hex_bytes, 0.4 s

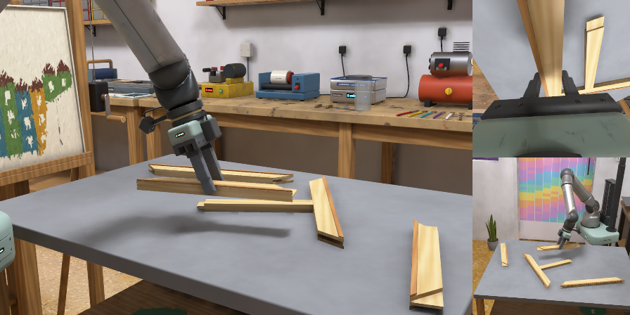R -46 257 937, 34 93 -10, 30 0 95, 40. Camera 340, 0 22 98, 100 2 0

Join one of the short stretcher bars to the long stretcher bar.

51C400A147687FF639BB0
